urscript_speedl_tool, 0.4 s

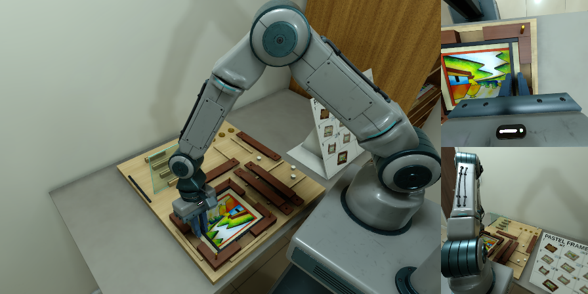R -26 681 469, 17 97 -20, -75 -1 -66, 13. Base. Camera 731, 3 63 77, 100 -4 0

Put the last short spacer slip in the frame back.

speedl(in_tool([0.000, 0.028, -0.001, 0.00, 0.00, 0.00]), a=5)
rq_move(225)
set_base([0.000, 0.000, 0.000])
